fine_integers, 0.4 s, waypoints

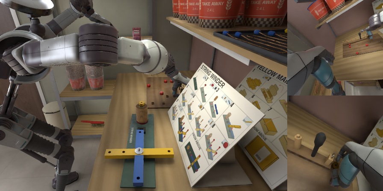R 829 -419 915, 0 0 -100, 87 -50 0, 20, tips 24 30 133, 25 87 135, 9 55 93. L 509 15 1203, 0 0 -100, -100 0 0, 119, tips 21 14 152, 30 -130 154, 6 -130 154. Camera 270 -1134 1406, 35 81 -47, 91 -41 -2
82918,-41909,91480,-27176,-15735,-44,2024,2419,3001,13321,2540,8669,13546,850,5460,9292,50882,1524,120298,22213,-22204,-7,11900,2147,1363,15191,2991,-12961,15359,582,-13015,15447

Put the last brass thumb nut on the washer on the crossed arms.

82913,-41926,90939,-27180,-15735,-87,2051,2422,2926,13320,2585,8622,13548,853,5396,9215,50846,1518,120316,22216,-22205,-2,11900,2147,1363,15191,2991,-12961,15359,582,-13015,15447
